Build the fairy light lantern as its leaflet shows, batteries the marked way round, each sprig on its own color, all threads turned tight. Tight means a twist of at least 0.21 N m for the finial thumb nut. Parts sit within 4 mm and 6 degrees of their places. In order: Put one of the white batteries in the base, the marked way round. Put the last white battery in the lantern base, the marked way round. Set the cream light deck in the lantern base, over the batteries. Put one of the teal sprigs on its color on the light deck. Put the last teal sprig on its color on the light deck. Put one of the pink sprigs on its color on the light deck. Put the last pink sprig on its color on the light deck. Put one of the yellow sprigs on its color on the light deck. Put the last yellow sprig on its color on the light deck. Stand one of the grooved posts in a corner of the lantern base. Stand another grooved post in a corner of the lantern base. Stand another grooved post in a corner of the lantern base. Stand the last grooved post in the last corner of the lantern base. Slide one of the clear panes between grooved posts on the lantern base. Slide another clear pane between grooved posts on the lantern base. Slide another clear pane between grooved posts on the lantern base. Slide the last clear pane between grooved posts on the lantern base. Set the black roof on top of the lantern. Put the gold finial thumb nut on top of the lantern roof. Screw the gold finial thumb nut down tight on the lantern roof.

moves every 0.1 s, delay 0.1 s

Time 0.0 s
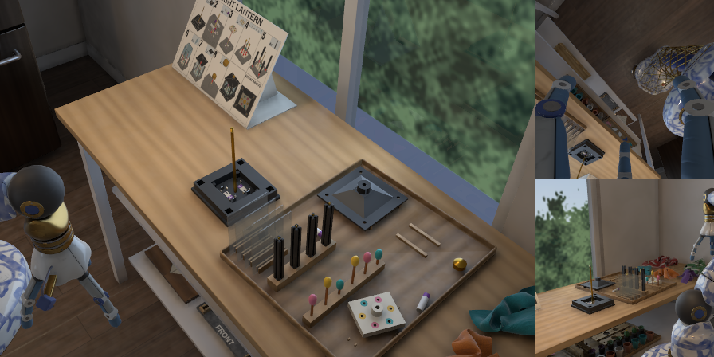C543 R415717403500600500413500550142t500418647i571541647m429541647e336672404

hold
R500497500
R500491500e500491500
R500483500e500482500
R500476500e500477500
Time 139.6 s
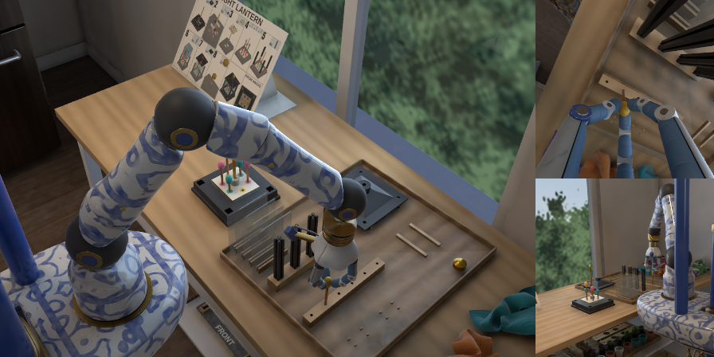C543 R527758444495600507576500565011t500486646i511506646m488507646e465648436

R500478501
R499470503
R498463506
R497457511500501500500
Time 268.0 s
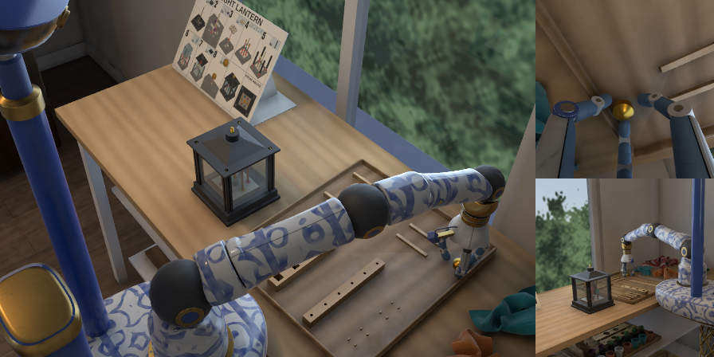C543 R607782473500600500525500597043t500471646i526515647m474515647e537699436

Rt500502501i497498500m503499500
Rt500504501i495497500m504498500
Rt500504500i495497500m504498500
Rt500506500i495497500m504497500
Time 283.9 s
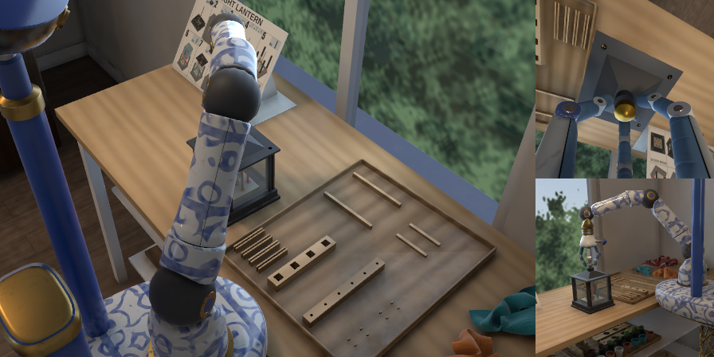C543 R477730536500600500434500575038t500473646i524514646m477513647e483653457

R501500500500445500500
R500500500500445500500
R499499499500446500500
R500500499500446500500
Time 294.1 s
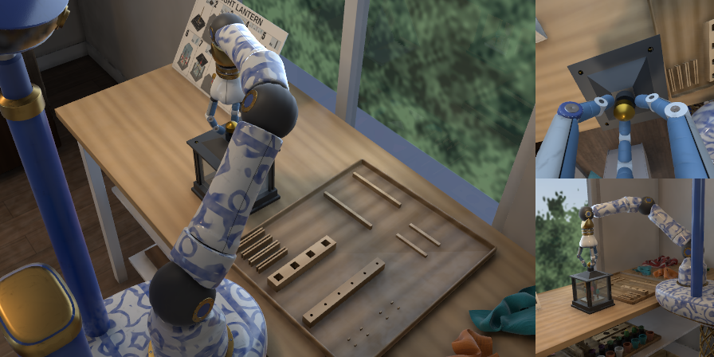C543 R477731536500600500481500402033t500476647i521512647m479512647e497661458

Rt500506500i495497500m505497500
Rt500501500i498499500m502498500
Rt500506497i492496496m508495496
Rt500512494i485492492m515491492
R500500500500503500500t500517492i480489488m520489488
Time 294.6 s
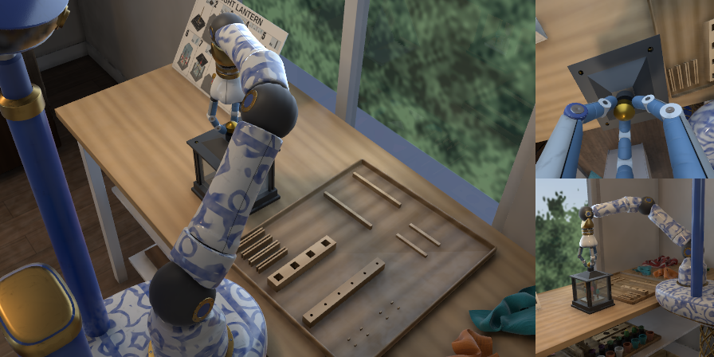C543 R477731536500600500481500402024t500480647i517510647m483510647e497661458

R500500500500521500500t500516492i481489489
R500499500500541500500
R500499500500552500500i481491490m518488489
R500499500499554500500t500514493
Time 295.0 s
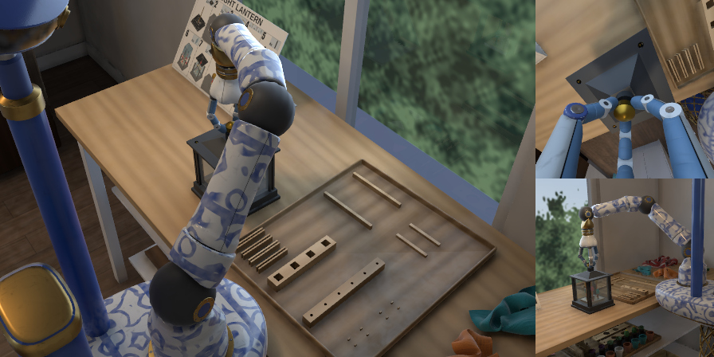C543 R477731537500600500453500412023t500481646i517508646m484511647e495660458

R500499500499554500500
R500499500500553499500
R500499500500553499500e491495499
R500499500500554500500
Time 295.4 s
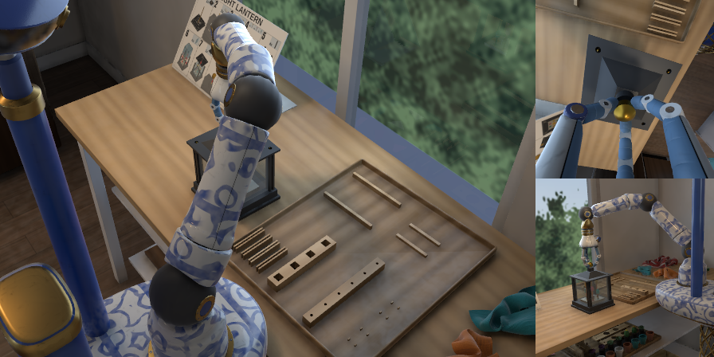C543 R477731536501600500402501480023t500481646i517509646m484511647e489656457

R500499500500554500500i480492489m517487489
R500499500500553500500
R500499500499554500500
R501499500499554500500
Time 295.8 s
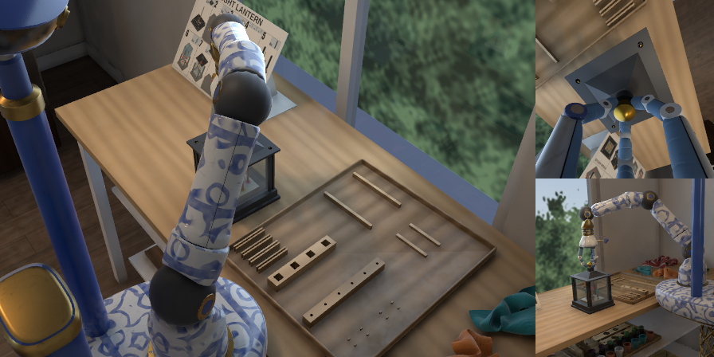C543 R477731536500600500411500546023t500481646i517509646m483510646e486654457

R501499500500554499500
R501499500500553499500
R501499500500553500500
R501499500500554500500
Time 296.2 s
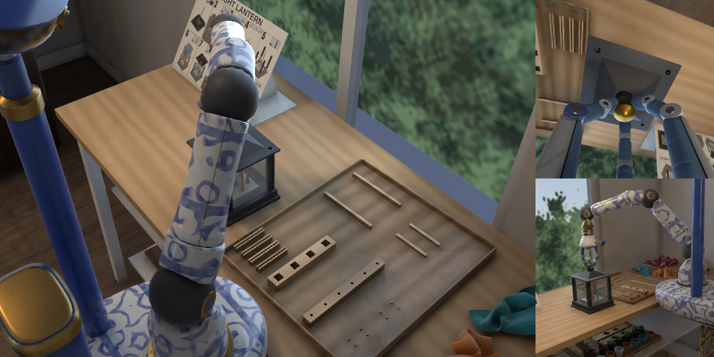C543 R477731536501600500470500595023t500481646i517509646m483510646e480653457

R501499500500554500500
R501499500500553500500
R501499499500553500500
R501499499499554500500
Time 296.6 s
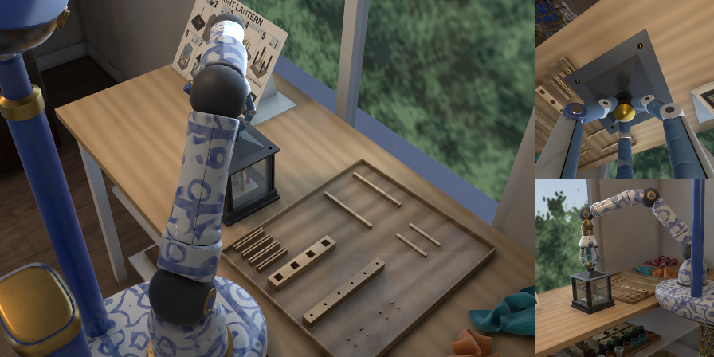C543 R477731537500600500546500589023t500481646i517509646m483510646e476651457

R501499499499554500500
R501499499499553499500i480493489m518487489
R500499499500553499500
R500499499500554500500
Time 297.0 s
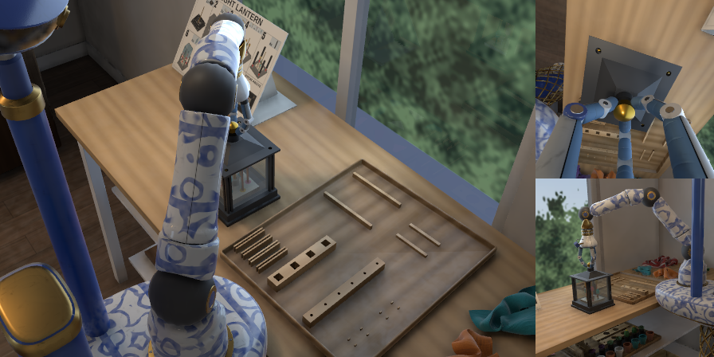C543 R477731537500600499595500531023t500481646i517509646m483510646e472651458

R500499499500554500500
R500499499500554500500
R500499499500553500500
R500499499499553500500
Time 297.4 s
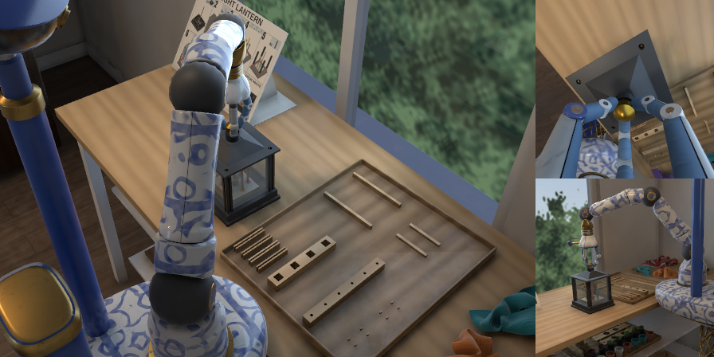C543 R478731537500600500589500455023t500481646i516510646m483509646e468651458

R499499499499553499500
R499499499500550499500i482492490e494500500
R499499499500532500500
R499499499500513500500
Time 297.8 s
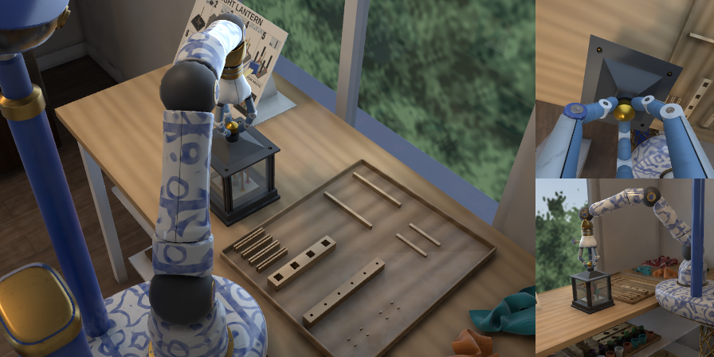C543 R478731537500600500533500406023t500481646i516510646m483510646e465651458

R499499500
hold
Rt500511495i486494493m515491492
Rt500504499i495498498m505497498
R499500500500496500500t500499500i501500500m499500500
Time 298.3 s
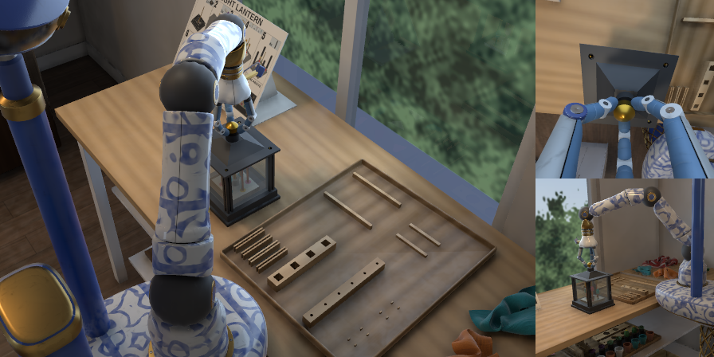C543 R478731537500600500522500403023t500481646i516510646m483510646e464651458

R499500499500477500500t500498500i501500500m499500500
R499500499500457500500t500498500i501500500m498500500
R500500500500447500500t500498500i501501500m498501500
R500500500500445500500t500496500i504502500m496503500
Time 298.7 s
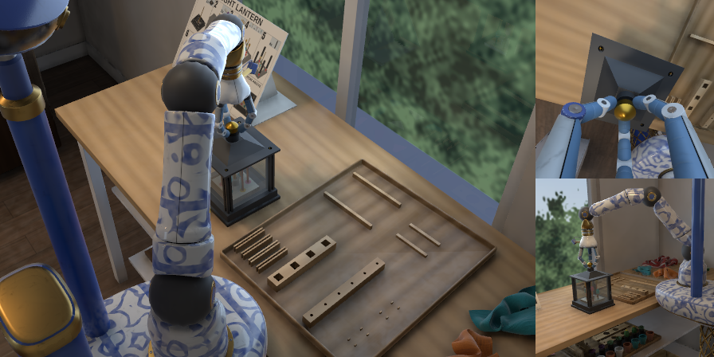C543 R477731536501600500560499420028t500478647i519511647m481510647e467651458

R500500500500446501500t500496500i505502500
R500500500500446501500t500497500
R501500500500445501500t500498500i502501500
R500500500500445500500m499501500
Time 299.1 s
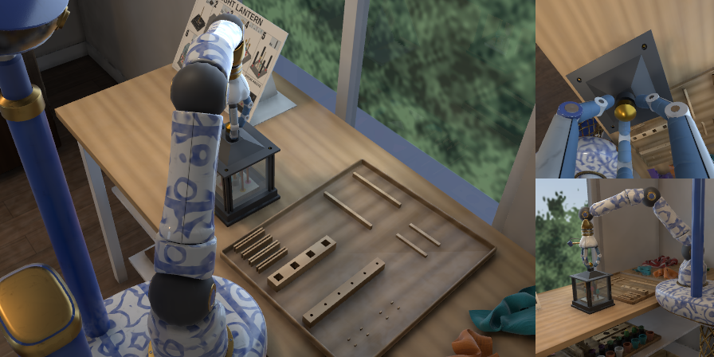C543 R477731537500600499597500476036t500474647i523513647m478513647e469651458

R500500499501445500500
R500500499500445501500
R501499500500446501500
R501499501500446500500
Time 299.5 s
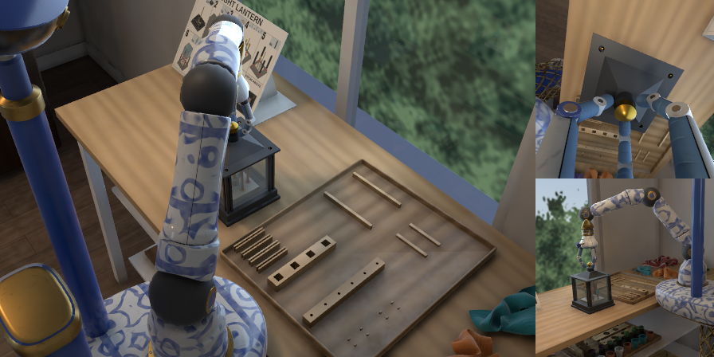C543 R477731536500600500584500554038t500473647i523513647m477513647e473651457

R500500500500445500500
R499500499500445500500
R500500500500446501500
R501499500500446501500
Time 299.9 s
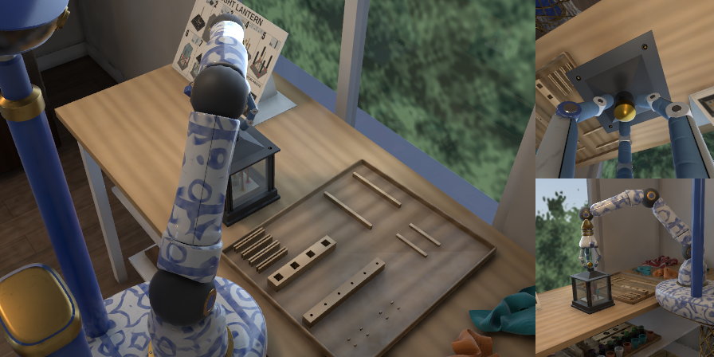C543 R477731536501600500511500599038t500473647i523513647m477514647e478652457

R500499500500445500500
R500500500501445500500e514503500
R500500499500445500500
R501500499500446500500
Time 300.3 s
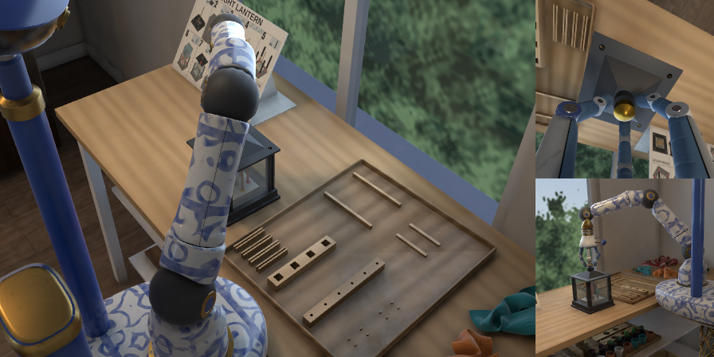C543 R477731537501600500444500583038t500473647i523513647m477514647e482653457

R499500500500446501500
R499499500500445501500
R501500500500445500500
R501500500501446500500
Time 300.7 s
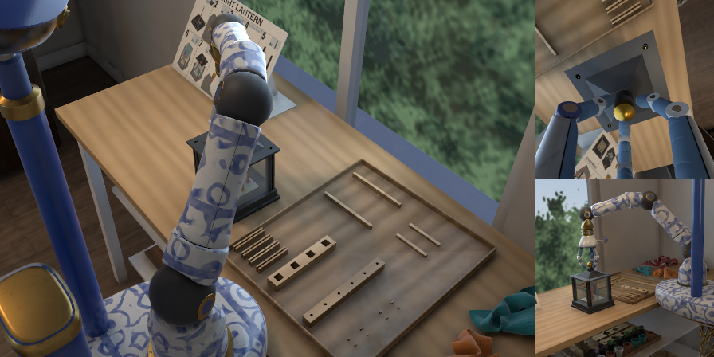C543 R477731536500600499402500518038t500473647i523513647m477514647e487655457

R500500500501446500500
R500499500500445500500
R500499500500445500500
R500500500500445501500e515511502
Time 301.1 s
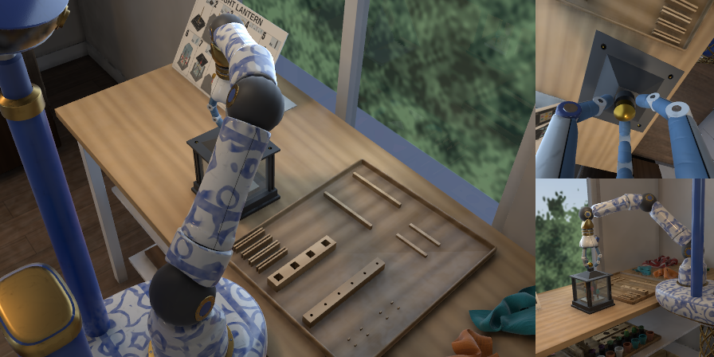C543 R477731537501600500418500442038t500473647i523513647m477514647e492658458

R500500499500446501500
R500500499501449500500
R500500500501468500500
R500500500500488500500
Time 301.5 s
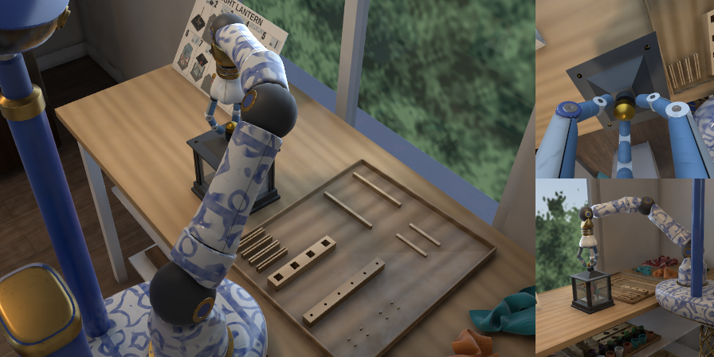C543 R477731536500600500489500401038t500473647i523513647m477514647e498662458

R500500500
R499500500500500500500t500503500i497499500m503498500
Rt500505500i496497500m505497500
Rt500505500i496497500
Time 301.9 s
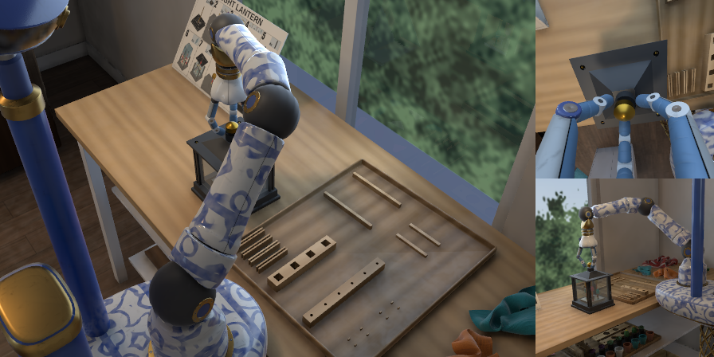C543 R477731537500600500494500400037t500473647i523513647m477513647e498662459

Rt500505500i496497500m505497500
Rt500505500i495498500m505497500
Rt500505500i495498500m501500500
Rt500503499i496498498m504497498
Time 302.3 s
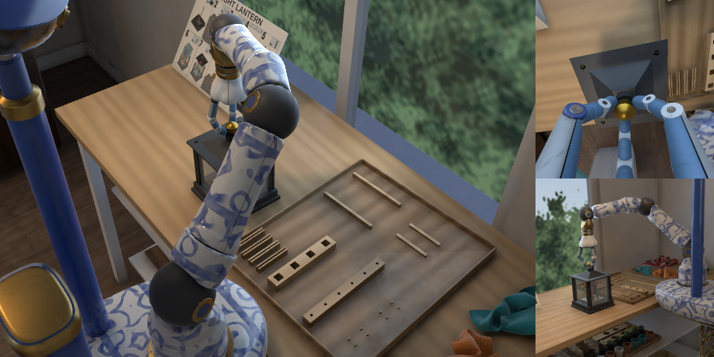C543 R477731537500600500493500400026t500480647i518510647m482511648e498662459

Rt500508496i489494494m512493494
Rt500511494i486492492m516491491
Ri487492493m515491492
R501499500500504500500
R501499500500522500500m513491493
R500499500500542500500
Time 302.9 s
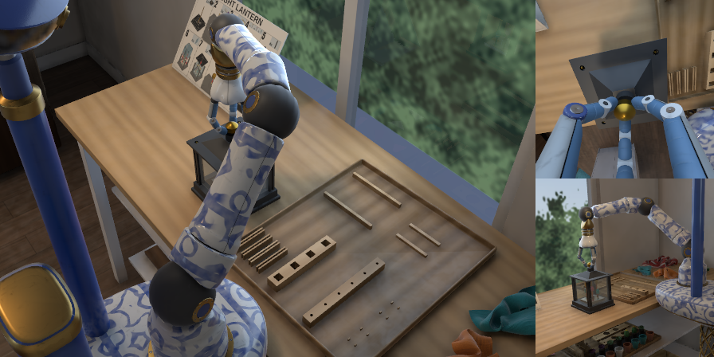C543 R477731537500600500481500402023t500481646i517510646m483511646e497662458

R500499499500553500500t500512495i485491492m515490492
R500499500500556500500t500513494i483491491m517489491
R500499500499556500500t500515493i482490490m518488489
R501499500499555500500e490494499
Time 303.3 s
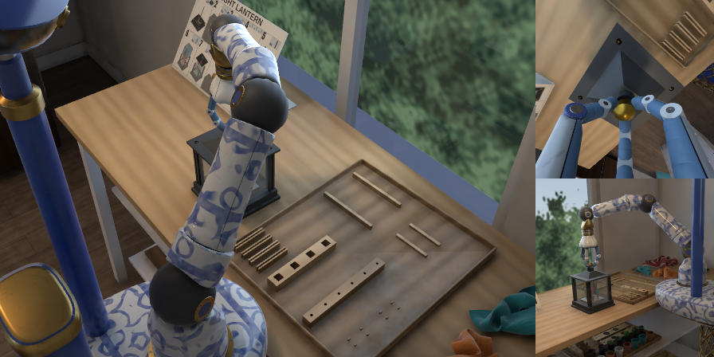C543 R477731537500600500423500436023t500480646i517509646m483510646e493659458

R500499499499555499500
R500499499500555499500
R500499500500555500500
R500499499500555500500
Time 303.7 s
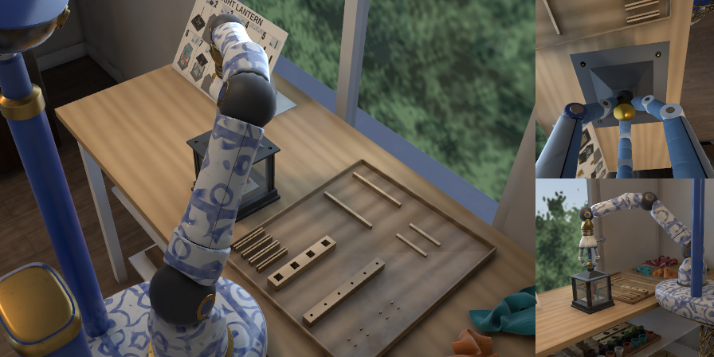C543 R477731537501600500401501511023t500481646i517510646m484510646e488656457

R500499499499556500500
R500499499499556500500
R500499500500555500500
R500499499500555500500
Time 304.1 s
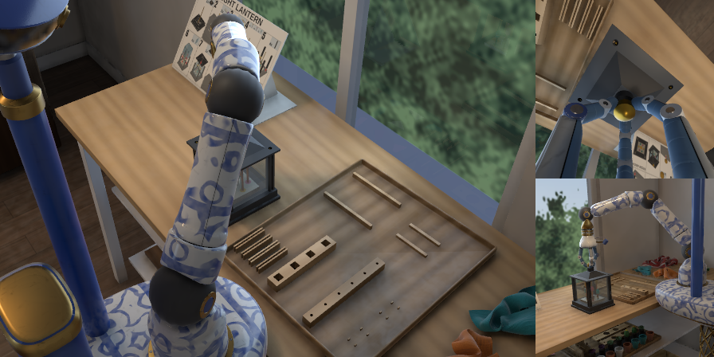C543 R477731537500600499440500580023t500481646i516510646m484510646e483654457

R500499499500555500500
R500499499499555500500i483489490m517487490
R500499499499555500500
R500499500500555499500
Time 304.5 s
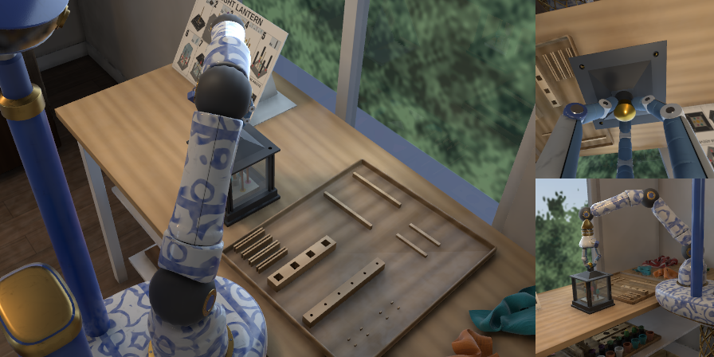C543 R477731537500600499515501599023t500481646i517510646m484510646e478652457

R500499499500555499500
R499499499500556500500e493499500
R499499500500556500500
R500499500500555500500
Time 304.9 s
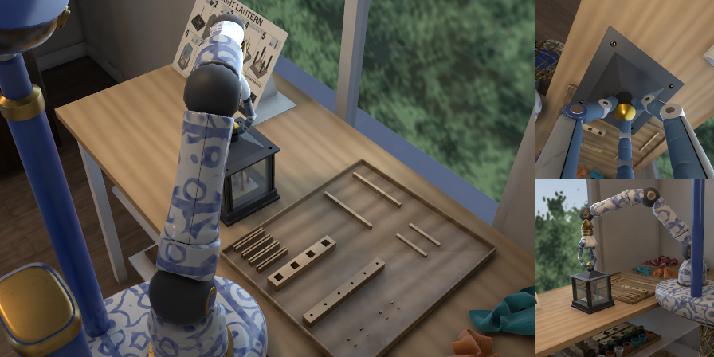C543 R478731537500600500587500549023t500481646i517510646m483510646e473651457

R499499500500555500500
R499499500500555500500
R499499500500555500500
R499499500500555499500
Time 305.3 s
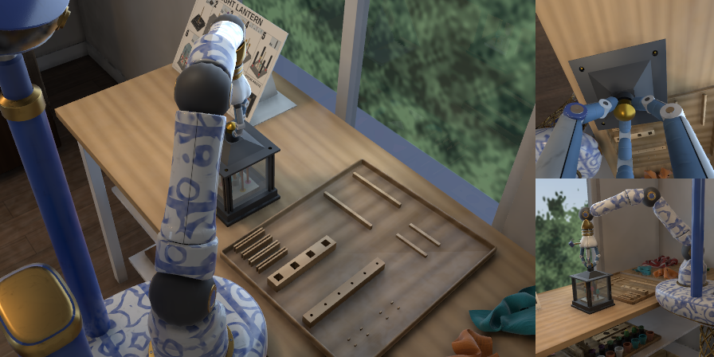C543 R477731536500600500598500481023t500481646i517510646m483510646e470651458

R500499500500555499500
R500499500500555500500
R500499500500555500500
R500499500500552500500
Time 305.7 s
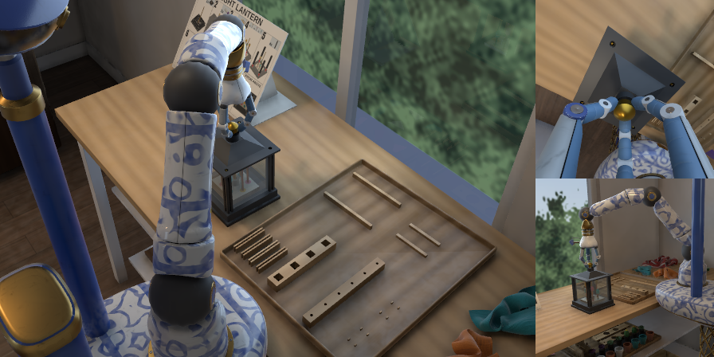C543 R477731536500600500555500416023t500481646i517510646m483510646e466651458

R500499500500533500500
R500499500500513500500i483488490m517486490
Rt500513494i486490492m514488492
Rt500510496i489491494m511489494
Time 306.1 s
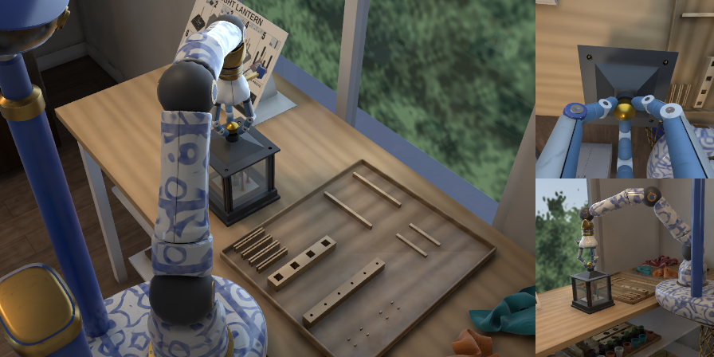C543 R477731536500600500517500402023t500481646i517509646m483510646e464651458

Rt500508496i491493495m509492495
Rt500503499i497498499m503497499
R500500501500496500500t500500499i500501500m500501500
R500500501500477500500t500499500i501501500m499501500
R500501500500456500500t500498500i501500500
R500500500500445500500t500497500i502499499m499501499
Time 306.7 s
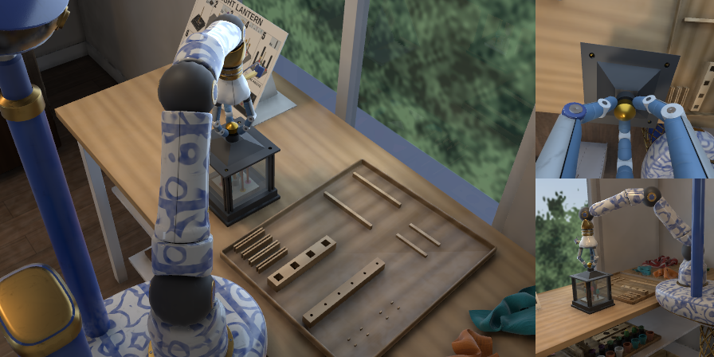C543 R477731537500600500530500405027t500479646i518512647m481511647e464651458

R500500500500443500500t500495500i505501499m496503499
R500500499500443500500i505502500m496503500
R500500499500443500500t500497500m496502500
R500499500500443501500m498501500
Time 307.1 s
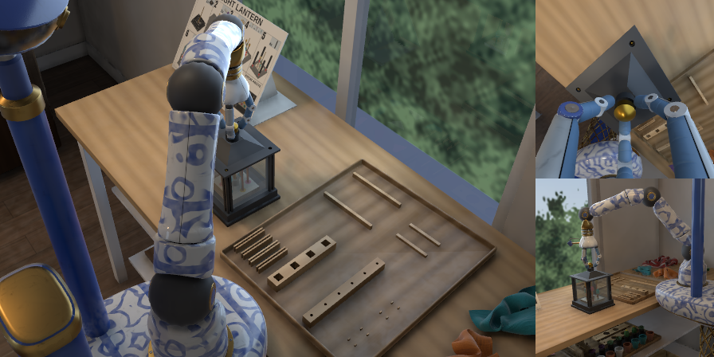C543 R477731536501600499594499466036t500474646i523512646m478513646e469651458

R500499500500443501500i500501500
R501500500500443501500
R500500499500443500500
R500500500500443500500e514501499
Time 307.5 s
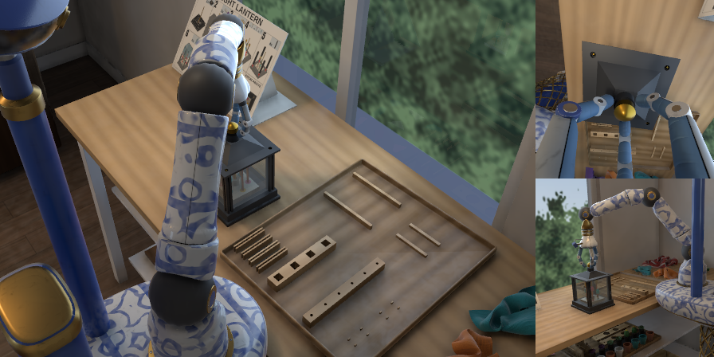C543 R477731537500600500593500537038t500473646i523513646m477514646e472651458

R500500500500443501500
R501500500500443501500
R500500500500443501500
R500499500501443500500
